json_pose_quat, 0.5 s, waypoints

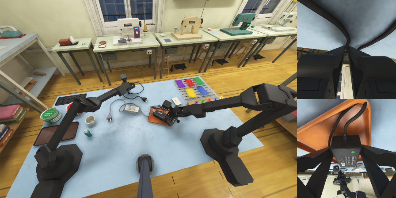R 269 -171 28, 32 41 -85, -77 63 2, 48. L 627 125 15, 64 17 -75, -28 96 -2, 5. Camera -83 -9 665, 65 -7 -76, -11 -99 0
{"right": {"position": [0.269, -0.171, 0.028], "rotation": [0.240, -0.410, 0.871, 0.124], "gripper": 0.048}, "left": {"position": [0.627, 0.125, 0.015], "rotation": [0.352, -0.135, 0.925, 0.043], "gripper": 0.005}}

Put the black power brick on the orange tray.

{"right": {"gripper": 0.043}, "left": {"position": [0.607, 0.161, 0.021], "rotation": [0.340, -0.086, 0.936, 0.020], "gripper": 0.000}}
